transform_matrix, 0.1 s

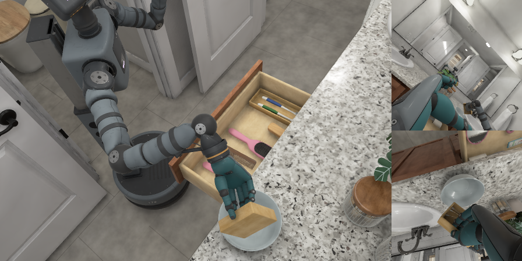R 410 -639 386, -1 -100 -6, 48 5 -87, 0, tips 16 41 124, 22 55 126, 3 53 125, -12 50 122, -28 51 110. L 351 80 526, -22 -97 4, -94 20 -28, 96, tips 15 12 123, 21 -106 124, 4 -106 125, -13 -107 122, -28 -104 102. Camera 396 -881 1158, -5 54 -84, 98 -11 -14
right matrix: -0.876 0.482 -0.007 0.410 0.037 0.053 -0.998 -0.639 -0.481 -0.874 -0.065 0.386; gripper: 0.000; thumb: 0.016 0.041 0.124; index: 0.022 0.055 0.126; middle: 0.003 0.053 0.125; ring: -0.012 0.050 0.122; little: -0.028 0.051 0.110
left matrix: -0.262 -0.939 -0.223 0.351 0.097 0.204 -0.974 0.080 0.960 -0.277 0.038 0.526; gripper: 0.096; thumb: 0.015 0.012 0.123; index: 0.021 -0.106 0.124; middle: 0.004 -0.106 0.125; ring: -0.013 -0.107 0.122; little: -0.028 -0.104 0.102

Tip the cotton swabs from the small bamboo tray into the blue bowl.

right matrix: -0.886 0.463 0.002 0.412 -0.037 -0.065 -0.997 -0.630 -0.461 -0.884 0.075 0.385; thumb: 0.013 0.076 0.105; index: 0.019 0.032 0.114; middle: 0.004 0.045 0.121; ring: -0.011 0.043 0.119
left matrix: -0.263 -0.939 -0.223 0.351 0.098 0.203 -0.974 0.079 0.960 -0.278 0.038 0.525
